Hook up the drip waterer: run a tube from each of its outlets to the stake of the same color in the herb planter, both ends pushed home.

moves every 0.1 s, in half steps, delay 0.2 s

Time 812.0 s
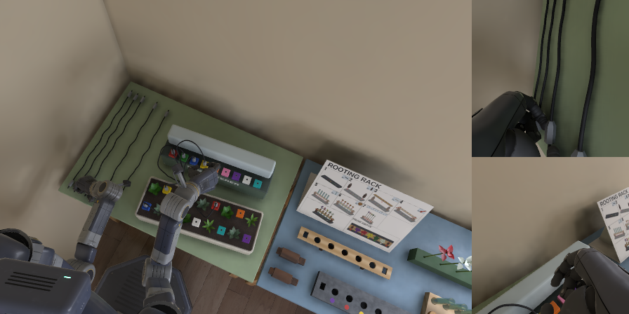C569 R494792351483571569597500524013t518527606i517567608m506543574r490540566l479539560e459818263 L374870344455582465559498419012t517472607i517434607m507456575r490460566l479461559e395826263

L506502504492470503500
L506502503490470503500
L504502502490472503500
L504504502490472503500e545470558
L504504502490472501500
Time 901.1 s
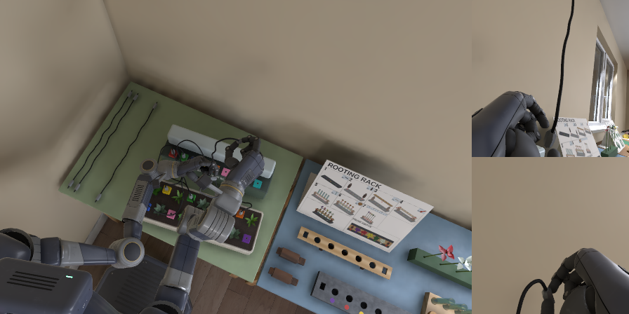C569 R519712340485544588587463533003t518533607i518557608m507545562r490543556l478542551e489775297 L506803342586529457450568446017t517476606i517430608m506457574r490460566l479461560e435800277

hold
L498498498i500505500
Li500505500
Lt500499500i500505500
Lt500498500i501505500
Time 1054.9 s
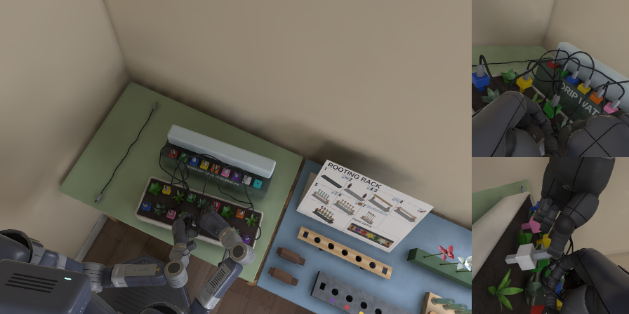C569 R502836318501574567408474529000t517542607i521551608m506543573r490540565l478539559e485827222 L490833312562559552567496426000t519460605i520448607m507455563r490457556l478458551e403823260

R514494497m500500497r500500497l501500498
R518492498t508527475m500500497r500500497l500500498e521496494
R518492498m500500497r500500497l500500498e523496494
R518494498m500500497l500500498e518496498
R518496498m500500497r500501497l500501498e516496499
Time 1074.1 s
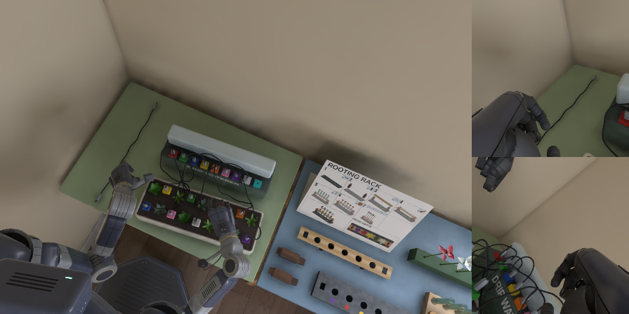C569 R506807318495577564464439571012t517528607i517567608m506544574r490540566l478539560e481828222 L434806345522594525562506422012t517472607i518434608m506457574r490460566l479461560e411820270

R490490523498526526500 L429520512482478523500e535478493
R490490523498526526500 L429532508480478522500e531478489
R490488521498526524500 L432544502478480520500e529478484
R490488521498526524500 L432554496476480518500e528478482
R488488521498526526500 L435560490475480516500e519484492
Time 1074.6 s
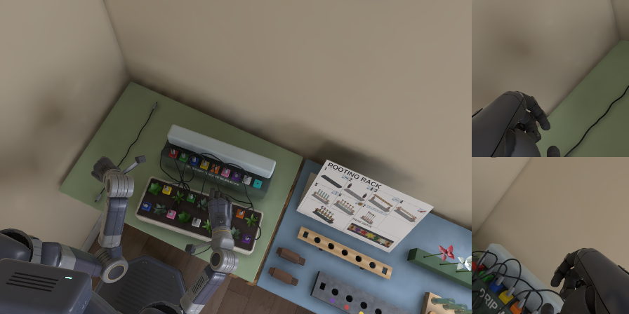C569 R504804325492577563498437577013t517527606i517567608m506544574r490540566l478539560e476828223 L414812349498600508575507435012t517472607i518434608m506457574r490460566l479461560e420814270

R488490521498526526500 L439568487475480516500e498500502
R490490523498526526500 L439574483475480516500e487510509
R490488523498526524500 L444578479473482512500e498502504
R490488521498526524500 L450580476471484510500e501500506
R490488521498526526500 L458576476473484508500e493506509
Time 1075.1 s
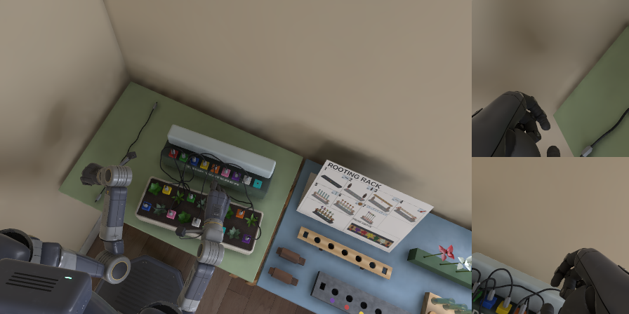C569 R501801331489577563531442575013t517527606i517567608m506544574r490540566l478539560e478828224 L396831345484597482585505448012t517472607i518434608m506457574r490460566l479461560e423813268

R490490521498526526500 L464572477477486506500e487510513
R492490521498528526500 L473564484484490505500
R492488521498528526500 L483556488490494503500
R490488521498526526500 L493546493
R490490521498526526500 L496536496
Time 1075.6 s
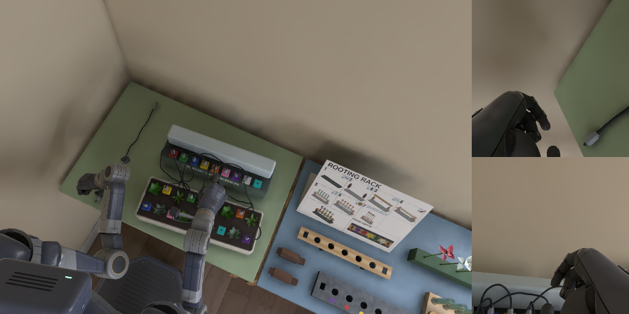C569 R499799338487575564562455565013t517527606i517567608m506544574r490540566l478539560e488827229 L387850339482590460591500459012t517472607i518434608m506457574r490460566l479461560e421814270

R492488521498526526500 L498520498500500500500
R490488523498526526500 L498506500
R490488523498526526500
R490490521498526526500
R490490517498524524500
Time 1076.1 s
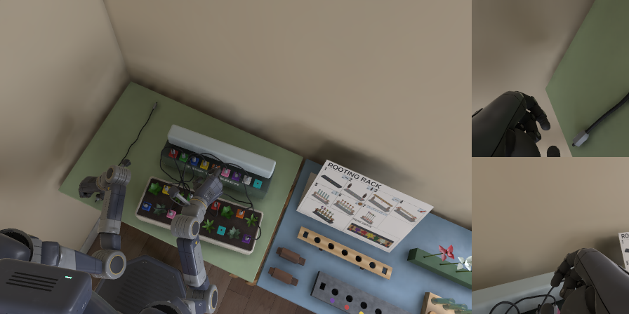C569 R497796344485573566584475548013t517527606i517567608m506544574r490540566l478539560e497823243 L386857338481589458591500459012t517472607i518434608m506457574r490460566l479461560e418816270

R490490517498522520500
R493490515498518518500e508478543
R493492511499516516500e507480535
R495494510499512512500
R495496508499510510500
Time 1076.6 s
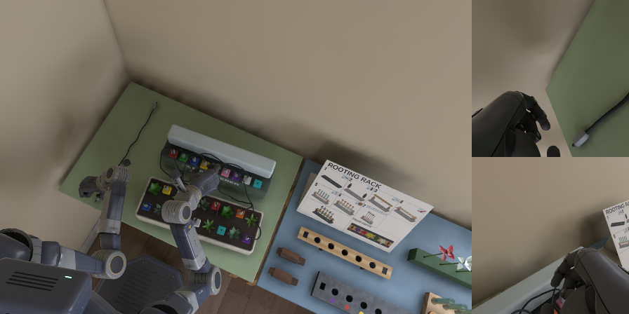C569 R495793350484571568595494529013t517527606i517567608m506544574r490540566l478539560e499817257 L386857338481589459591500459012t517472607i518434608m506457574r490460566l479461560e418816270

R496496504
hold
hold
hold
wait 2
R500498496 L500500498
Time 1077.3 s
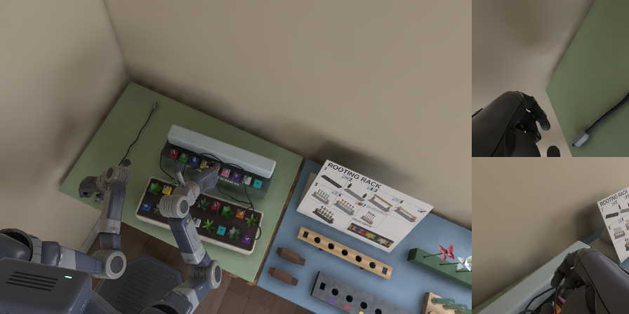C569 R494793351484571569597500523013t517527606i517567608m506544574r490540566l478539560e499814262 L386857338481589459591500459012t517472607i518434608m506457574r490460566l479461560e418816270

hold
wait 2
L500504498496500500500
L500508500490502501500
L502512500486502503500
L502516500482502504500
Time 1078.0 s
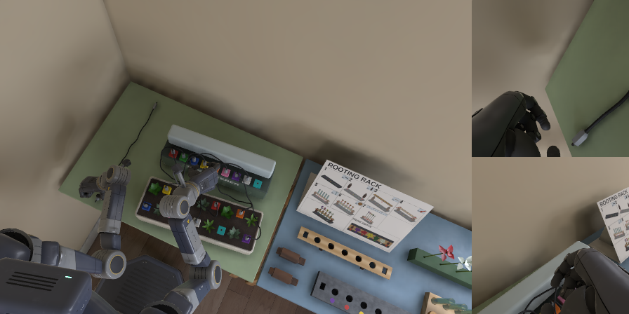C569 R494792351484571569597500523013t517527606i517567608m506544574r490540566l478539560e499814261 L386857338481589457591500459012t517472607i518434608m506457574r490460566l479461560e418816270

L502518502478504504500
L502520502476504504500
L502520502478504504500
L502520502482504504500
L502526500486504503500
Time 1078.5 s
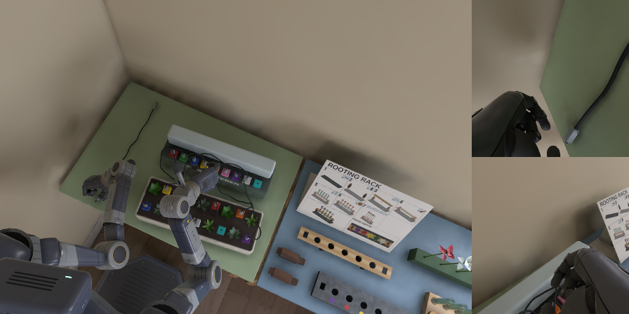C569 R494792351484571569597500523013t517527606i517567608m506544574r490540566l478539560e499814261 L387861338477578442590495457012t517472607i518434608m506457574r490460566l479461560e420814278

L502532498492502501500
L500530498
L498522498
L498512498500500498500
hold
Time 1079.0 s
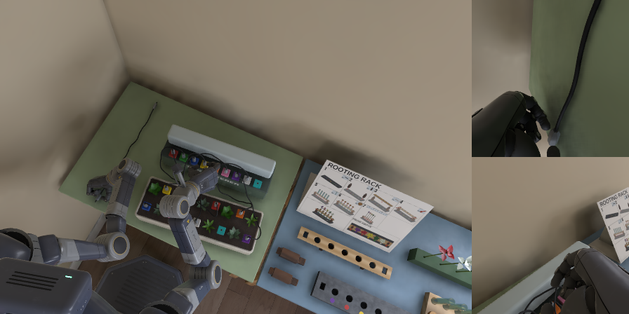C569 R494792351484571569597500523013t517527606i517567608m506544574r490540566l478539560e499814261 L388869338473570434589492456012t517472607i518434608m506457574r490460566l479461560e420813283

hold
hold
Lt500495500i500504501
hold
hold
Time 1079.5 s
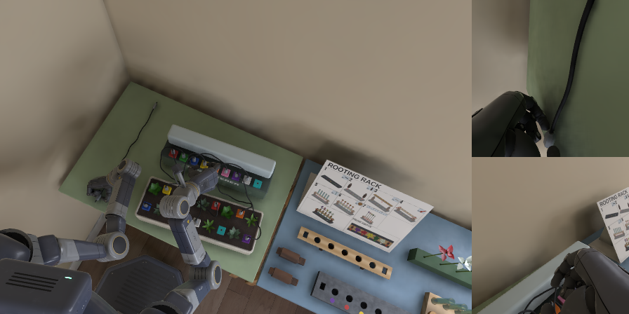C569 R494792351484571569597500523013t517527606i517567608m506544574r490540566l478539560e499814261 L387870338474571434589492456012t517472607i518434607m506457574r490460566l479461560e420813284

Lt500498500i500504501
Li500505501
Lt500501500
Lt500504500i501505500
Li501505500
